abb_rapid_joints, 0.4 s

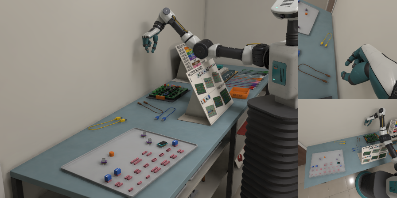R joints 85 60 49 54 -107 -35, 445 -665 325, 10 13 -99, 98 13 11, 8, tips 15 31 124, 15 64 125, 7 43 74, -10 40 66, -21 39 59. Torso joints 280. Base. Camera 1393 1212 722, -42 -85 -31, -89 45 0
MoveAbsJ [85.2,60.4,49.3,53.7,-107.5,-35.0], vmax, fine, tool0;
g_MoveTo 8.1;
Set_thumb [14.7,30.6,124.2];
Set_index [15.1,63.9,124.9];
Set_middle [6.6,43.4,73.7];
Set_ring [-9.7,40.1,65.8];
Set_little [-21.5,39.4,59.3];
Set_torso [280.3];
Set_base [0.0,0.0,0.0];

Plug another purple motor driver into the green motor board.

MoveAbsJ [85.1,60.5,49.4,53.8,-107.5,-35.0], vmax, fine, tool0;
g_MoveTo 7.5;
Set_thumb [14.7,30.5,124.2];
Set_index [14.6,63.6,124.8];
Set_middle [6.5,43.0,73.2];
Set_ring [-9.7,40.0,65.0];
Set_little [-21.1,39.4,59.1];
Set_base [84.8,53.8,6.6];
